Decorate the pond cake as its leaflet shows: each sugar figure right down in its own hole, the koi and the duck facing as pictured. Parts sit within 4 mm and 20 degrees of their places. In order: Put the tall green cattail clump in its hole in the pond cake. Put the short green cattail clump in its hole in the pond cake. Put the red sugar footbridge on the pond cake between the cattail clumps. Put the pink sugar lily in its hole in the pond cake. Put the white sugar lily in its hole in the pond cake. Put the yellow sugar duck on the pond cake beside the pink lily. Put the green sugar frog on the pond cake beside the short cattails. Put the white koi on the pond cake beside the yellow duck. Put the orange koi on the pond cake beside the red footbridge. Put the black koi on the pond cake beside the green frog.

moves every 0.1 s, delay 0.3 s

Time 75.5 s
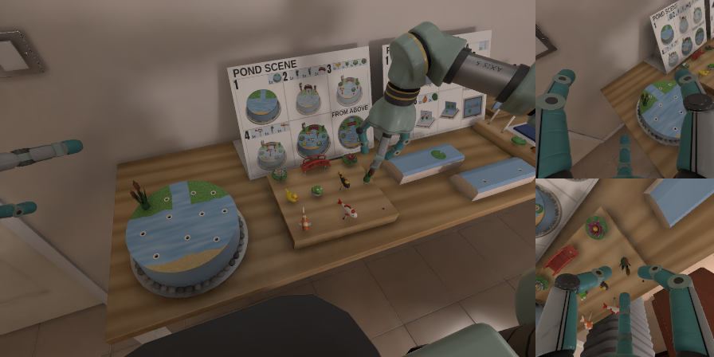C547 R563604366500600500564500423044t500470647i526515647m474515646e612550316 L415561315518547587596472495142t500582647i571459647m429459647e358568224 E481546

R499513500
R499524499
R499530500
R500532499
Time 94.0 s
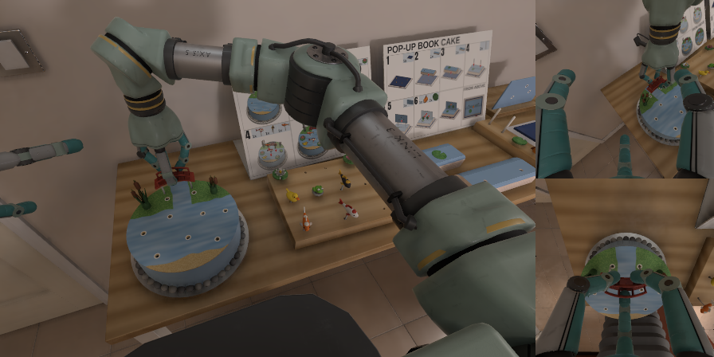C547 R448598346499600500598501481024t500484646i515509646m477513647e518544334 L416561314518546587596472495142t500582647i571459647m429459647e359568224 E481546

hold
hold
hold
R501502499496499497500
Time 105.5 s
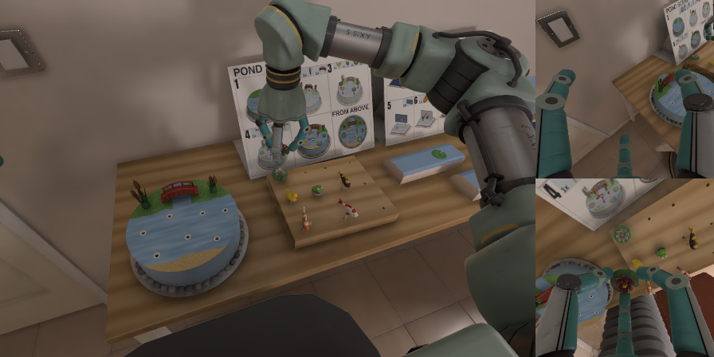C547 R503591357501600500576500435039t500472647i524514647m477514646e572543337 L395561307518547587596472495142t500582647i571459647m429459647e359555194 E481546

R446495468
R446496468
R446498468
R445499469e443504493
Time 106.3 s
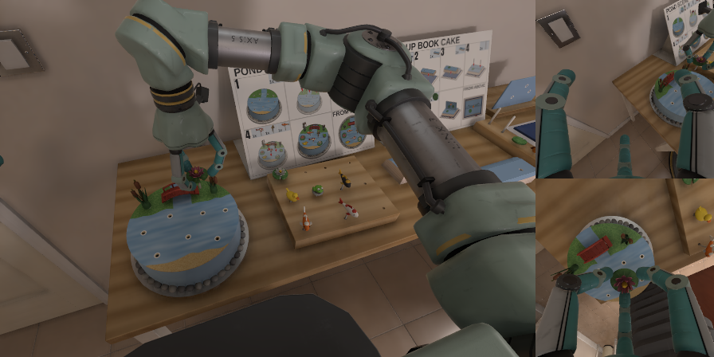C547 R463589334501600500576500435039t500472647i524514647m477514646e535541338 L395561307518546587596472495142t500582647i571459647m429459647e359556194 E481546

R457519474
R467523480
R482524489
R493521495
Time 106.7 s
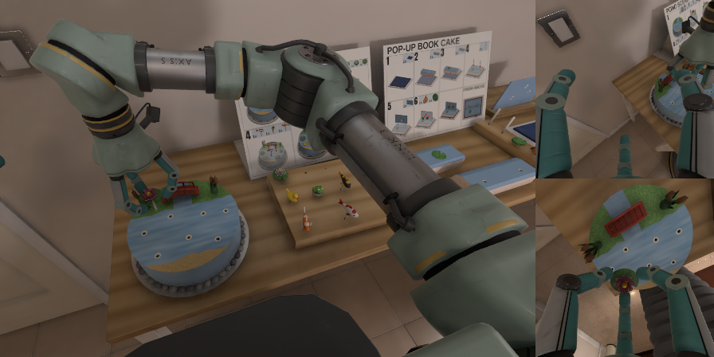C547 R443593323501600500576499435039t500472647i524514647m477514646e515544333 L395561307518547587596472495142t500582647i571459647m429459647e359556194 E481546

R500513498
hold
hold
hold
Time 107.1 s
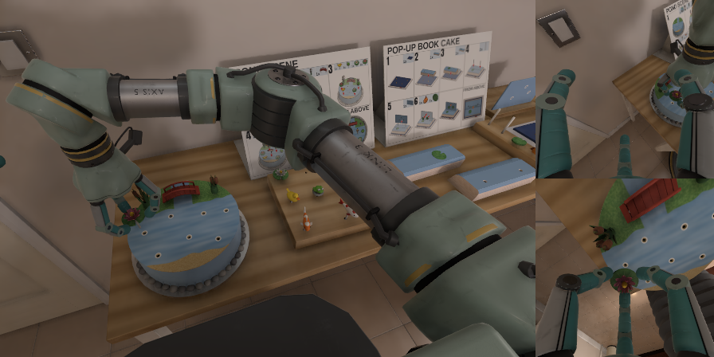C547 R437601320501600500576499435039t500472647i524514647m477514646e506549329 L395561307518546587596472495142t500582647i571459647m429459647e360556194 E481546

hold
hold
R503499500 L502498499
L503497499
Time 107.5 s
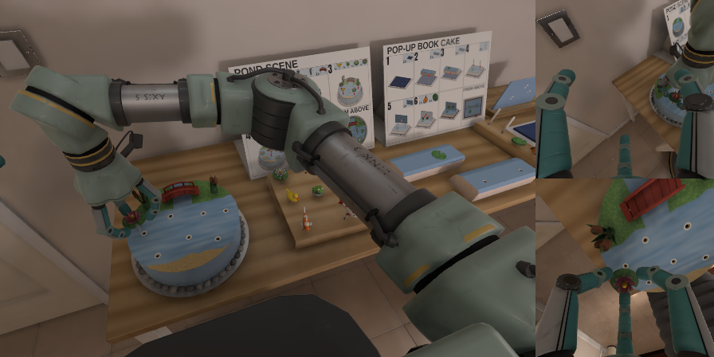C547 R436603319500600500576500435039t500472647i524514647m477514646e506550329 L395561307518546587596472495142t500582647i571459647m429459647e359556194 E481546

R503498500
hold
hold
hold
R502502499
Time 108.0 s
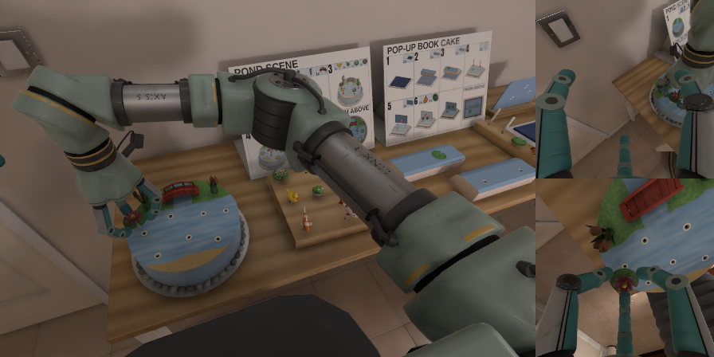C547 R437603319500600500576500435039t500472647i524514647m477514646e506550329 L395561307518546587596472495142t500582647i571459647m429459647e359556194 E481546

R503505499500500499500
R503508499
R502508500
R501508499
R501508499
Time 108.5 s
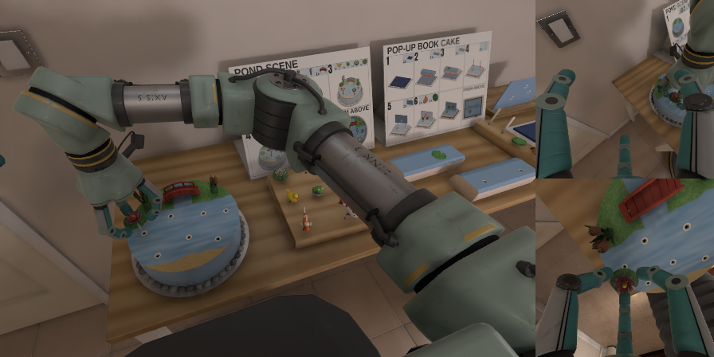C547 R437603319501600500576500435039t500472647i524514647m477514646e506551329 L395561307518546587596472495142t500582647i571459647m429459647e359556194 E481546

R501509499
R502510499
R502511499e499512499
R502510499e499512499
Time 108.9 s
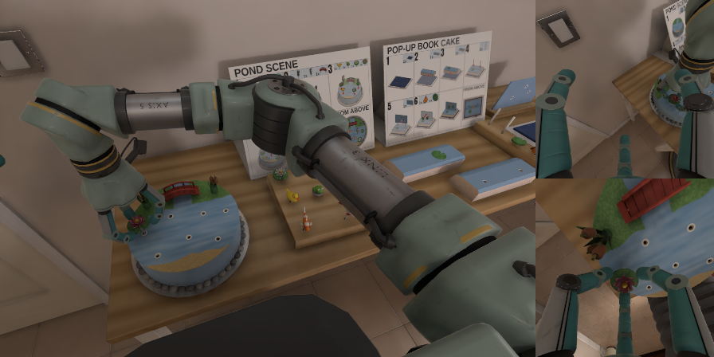C547 R437607319501600500576499435039t500472647i524514647m477514646e506553329 L395561307518546587596472495142t500582647i571459647m429459647e359556194 E481546

R501509499
R501506500
hold
R502500499
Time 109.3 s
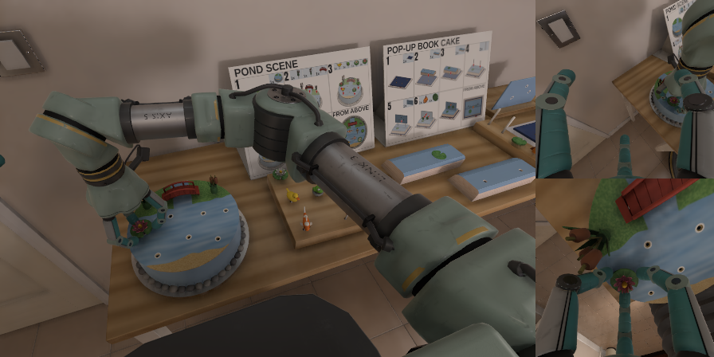C547 R437611319501600500576499435039t500472647i524514647m477514646e506556329 L395560307518547587596472495142t500582647i571459647m429459647e359556194 E481546

hold
hold
Rm501499499
Ri498499499m501499500
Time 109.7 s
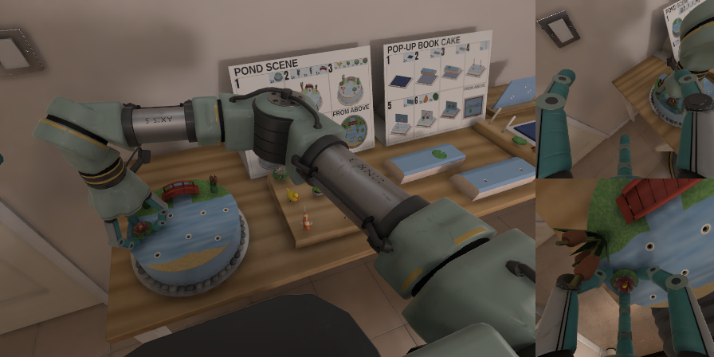C547 R437612319501600500576499435039t500472647i524514647m477514646e506557329 L395560307518546587596472495142t500582647i571459647m429459647e359556195 E481546

Rt500501500i499500500
Rt500499500i501500500m499500500
Rt500498500i502501500m498501500
Rt500496500i503502500m497502500
Ri503502500m497502500
Rt500497500
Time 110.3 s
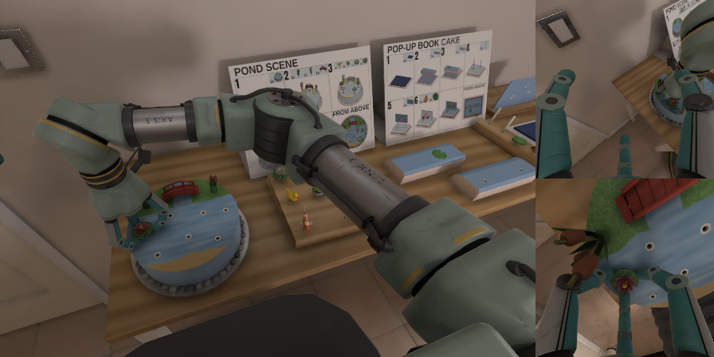C547 R437612319501600500576499435039t500472647i524514647m476514647e506557329 L395560307518546587596472495142t500582647i571459647m429459647e359556195 E481546

Rt500497500i502501500
R501498499m498501500
R501493499
R501486499
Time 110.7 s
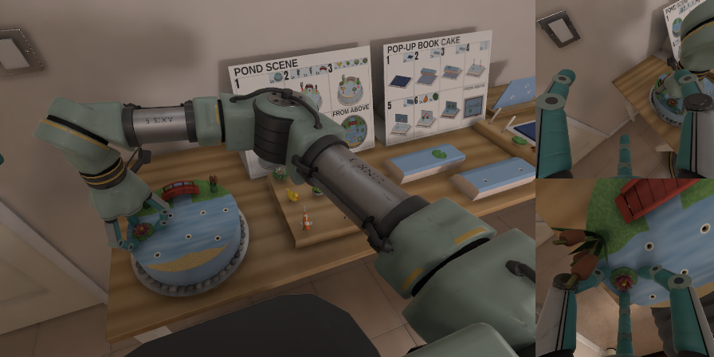C547 R437612319501600500576499435045t500469646i526516647m474515646e506557329 L395560307518546587596472495142t500582647i571459647m429459647e359556195 E481546

R502474500500501500500t500501500
R503464500500503500500
R506453503500505500500m501500500
R510446505500507500500
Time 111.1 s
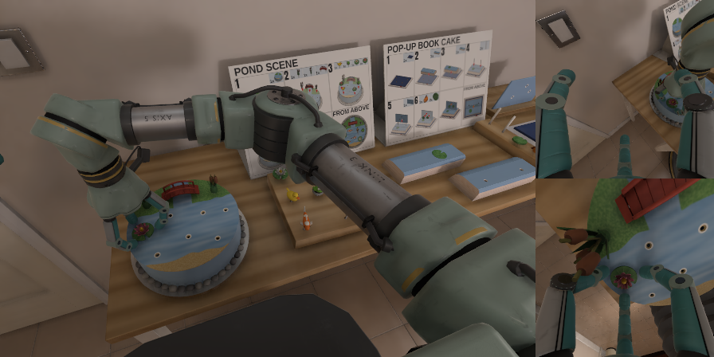C547 R437610319501600500576499435049t500467646i527516647m472516646e506556329 L395560307518546587596472495142t500582647i571459647m429459647e359556195 E481546

R518444512500507500500
R526448517500508500500e521469506
R535458524500507500500
R542469528500508500500
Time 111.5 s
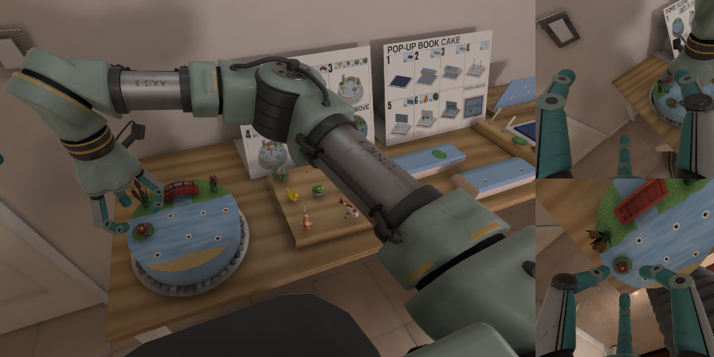C547 R438595320501600500572499431048t500468646i528516647m472516646e507545329 L395560307518546587596472495142t500582647i571459647m429459647e359556195 E481546

R548482532500507500500
R550492533500508500500
R551502535500507500500
R550508534500507500500
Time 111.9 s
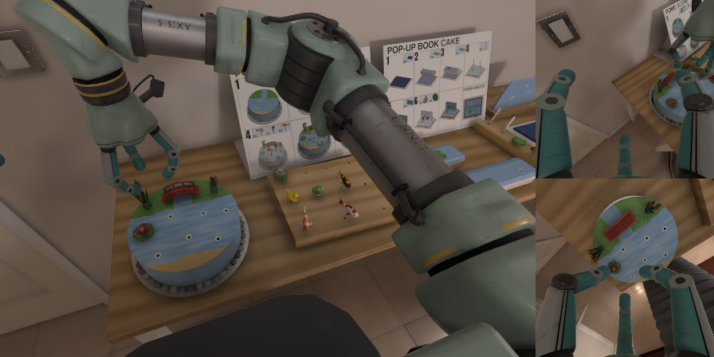C547 R449580329501600500566499424048t500468646i528516647m473516646e518536333 L395560307518546587596472495142t500582647i571459647m429459647e359556195 E481546

R549514533500507500500
R548518532500508500500
R547522532500508500500e541519505
R547525532500507500500e538523504
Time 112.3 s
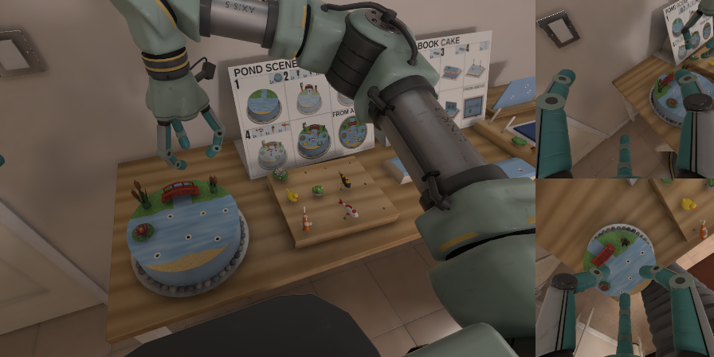C547 R467580341501600500558499419048t500468646i528516647m473516646e535535338 L395560307518546587596472495142t500582647i571459647m429459647e359556194 E481546

R546528531500507500500e536524502
R544529530500507500500
R542533528501508500500
R540534527501508500500 L501499498
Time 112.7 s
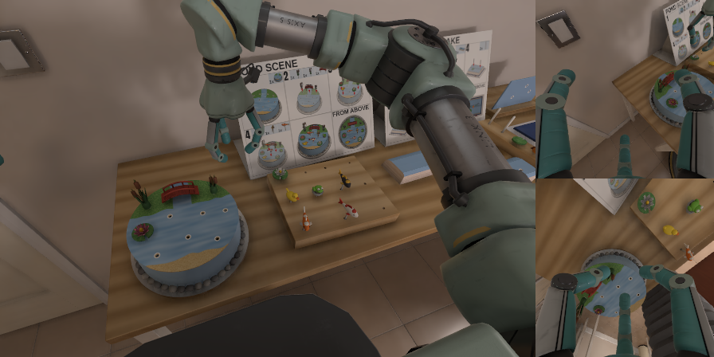C547 R483587354500600500550499413048t500468646i528516647m473516646e551541340 L395560307518546587596472495142t500582647i571459647m429459647e359556194 E481546

R536536524501507500500
R531536520500507500500
R522533513500506500500
R513527507500505500500
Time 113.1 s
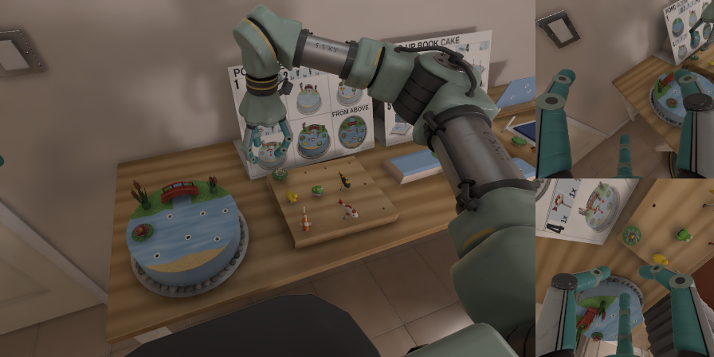C547 R498599364500600500542500409048t500468646i528516647m473516646e563550339 L395560306518546587596472495142t500582647i571459647m429459647e359556194 E481546

R506516503
hold
hold
R501499499
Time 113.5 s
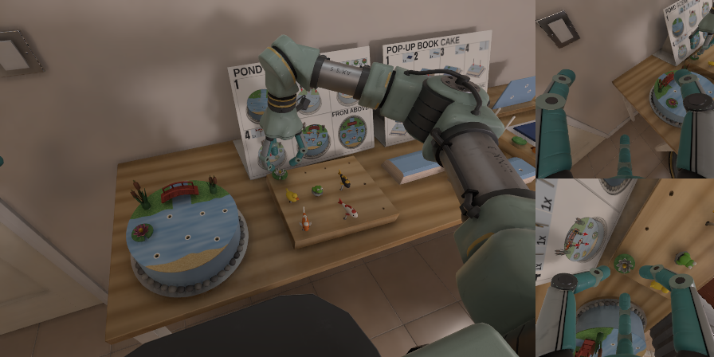C547 R506612371500600499534499406048t500468646i528516647m473516646e569557338 L395560306518547587596472495142t500582647i571459647m429459647e359555193 E481546

hold
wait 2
R501505499t500497500i503501500m497501500
R500512499501501501500
R500520499
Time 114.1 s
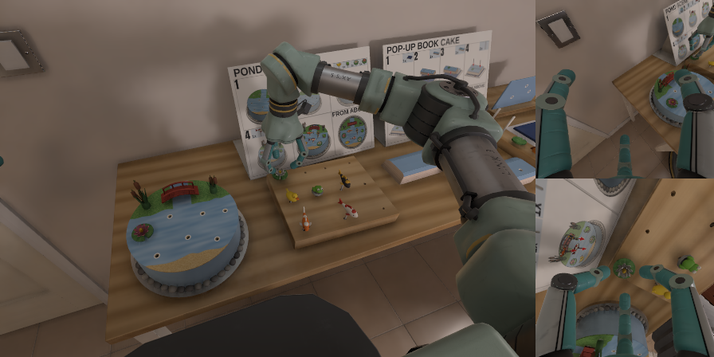C547 R507614371500600500533500406048t500468646i528516647m473516646e569558338 L395560306518546587596472495142t500582647i571459647m429459647e359555194 E481546

R501523499m499501500
R501519499
R501513499
R501506499
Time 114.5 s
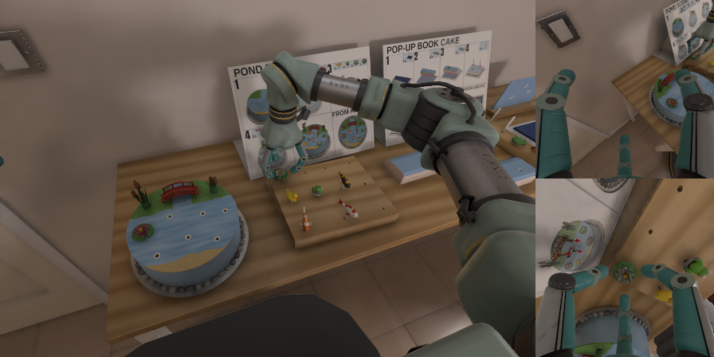C547 R507618371500600500533500406053t500465646i530517647m470517646e570561338 L395560306518546587596472495142t500582647i571459647m429459647e359555194 E481546

hold
hold
hold
Rt500508500i492496500m507496500
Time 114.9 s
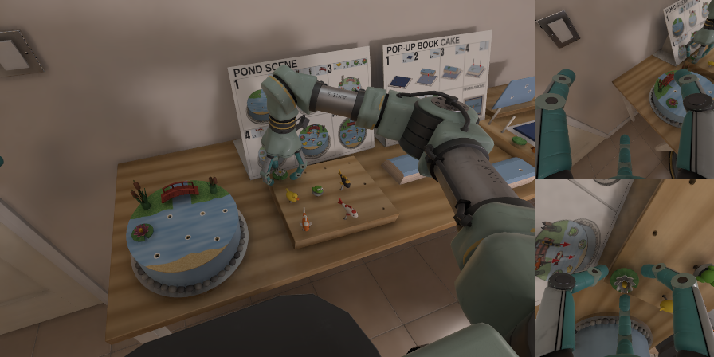C547 R507624371500600500533500405054t500465646i530517647m470517646e569565338 L395560306518547587596472495142t500582647i571459647m429459647e359555193 E481546

Rt500501500i497499499m502499500
Rt500502500i496498499m503498500
Rt500504500i495497500m504498500
Rt500504500i497498500
Rt500504500i497498500m504498500
Rt500501500m501499500
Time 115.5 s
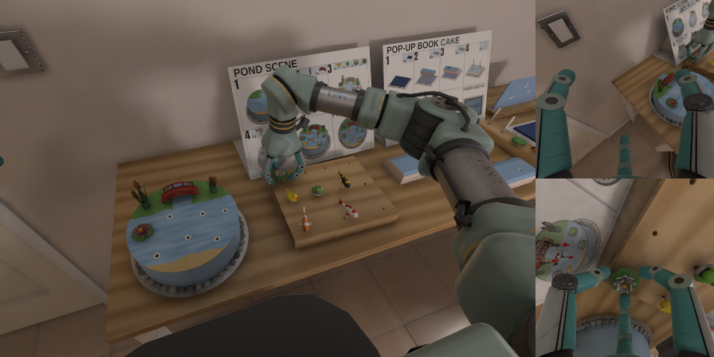C547 R507624371500600500533501405046t500468646i526515646m473516646e570565338 L395560306518546587596472495142t500582647i571459647m429459647e359555194 E481546

Rt500502499i497498499m502498499
hold
hold
R501494499m502499499
R501488499
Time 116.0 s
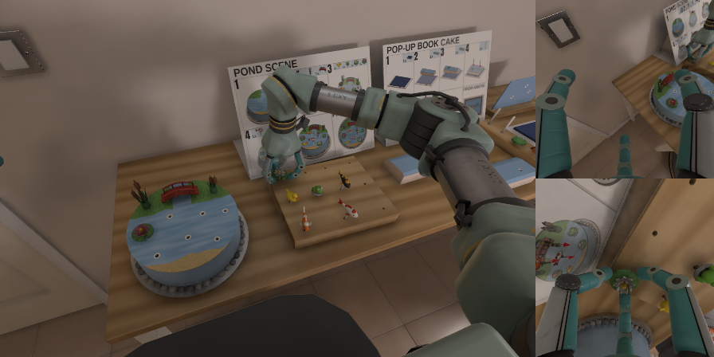C547 R507624371500600500533501405039t500471646i523514646m476514647e570565338 L395560306518546587596472495142t500582647i571459647m429459647e359555194 E481546

R501477500
R501469498
R497459493
R492454485
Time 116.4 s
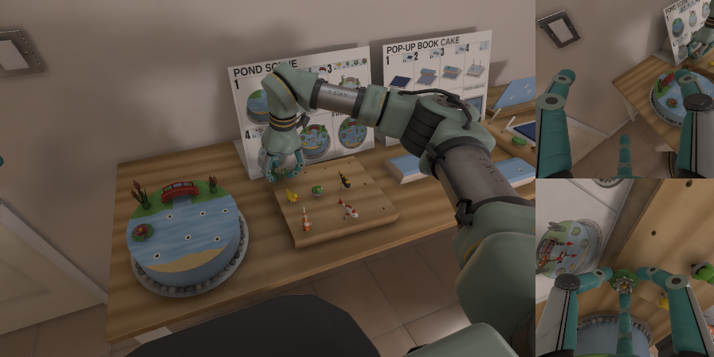C547 R507622371500600501533501405039t500472646i523513646m476514646e570564338 L395560306518547587596472495142t500582647i571459647m429459647e359555193 E481546

R485456473
R478463462
R473472454
R471477451e478496504
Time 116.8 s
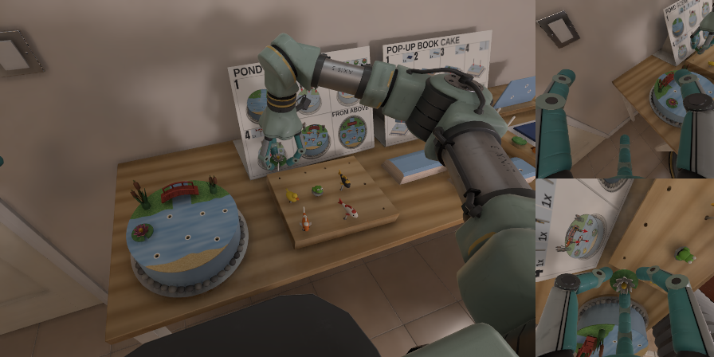C547 R505607368499600501533501405039t500472646i523513646m476514646e569556338 L395560306518546587596472495142t500582647i571459647m429459647e359555193 E481546

R471483450e474499504
R470487449
R470491449
R470493448
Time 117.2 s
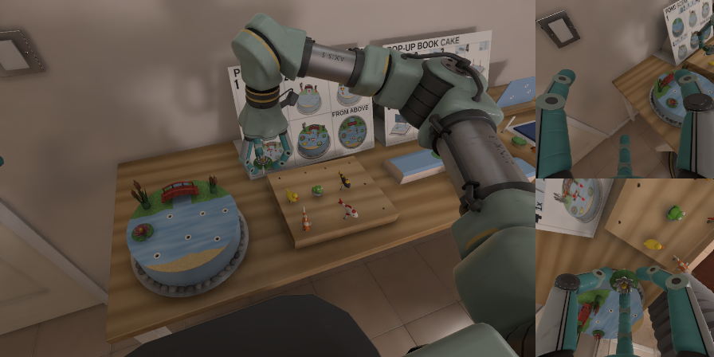C547 R497598354500600501533501406039t500472646i523513646m476514646e565550339 L395560306518546587596472495142t500582647i571459647m429459647e359555194 E481546

R470498447
R470503449
R474509455
R480515465
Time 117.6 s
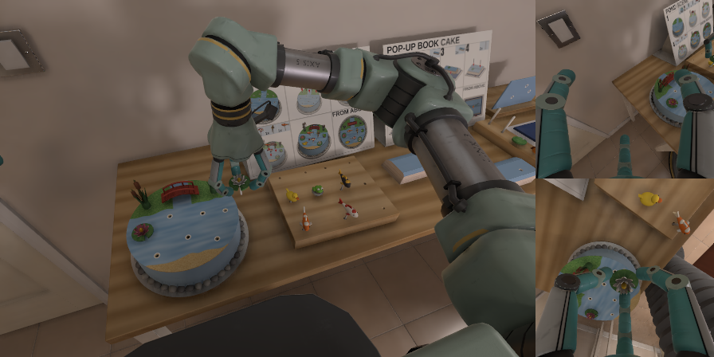C547 R484594333500600501533501405039t500472646i523513646m476514646e554550340 L395560306518546587596472495142t500582647i571459647m429459647e359555194 E481546

R489518478
R496518489
R501511497
R502505499
